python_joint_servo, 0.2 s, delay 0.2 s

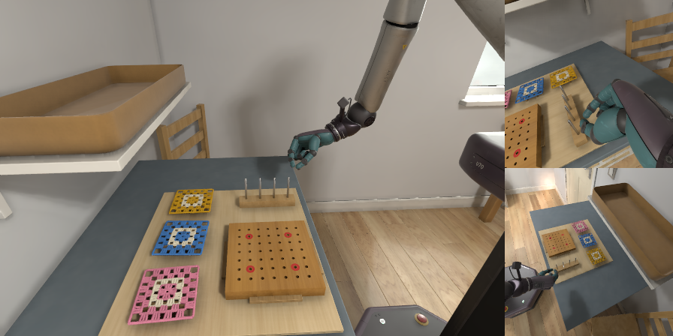R joints 55 56 -6 109 106 57 -98, 445 -273 916, 47 59 -65, 78 -63 0, 0, tips 16 37 122, 17 54 123, 7 44 73, -10 40 65, -22 39 58. Torso joints 764. Base. Camera 591 362 1263, -3 -87 -49, -100 4 -1
arm.servo_j([0.963, 0.969, -0.097, 1.905, 1.848, 0.999, -1.715])
arm.gripper.move(0.000)
arm.move_thumb(0.016, 0.037, 0.122)
arm.move_index(0.017, 0.054, 0.123)
arm.move_middle(0.007, 0.044, 0.073)
arm.move_ring(-0.010, 0.040, 0.065)
arm.move_little(-0.022, 0.039, 0.058)
torso.move(0.764)
base.move(0.000, 0.000, 0.000)

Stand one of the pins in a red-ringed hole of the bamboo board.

arm.servo_j([0.961, 0.972, -0.095, 1.904, 1.854, 0.998, -1.719])
arm.gripper.move(0.007)
arm.move_thumb(0.015, 0.031, 0.125)
arm.move_index(0.015, 0.063, 0.126)
arm.move_middle(0.007, 0.044, 0.075)
arm.move_ring(-0.009, 0.040, 0.066)
arm.move_little(-0.021, 0.039, 0.059)
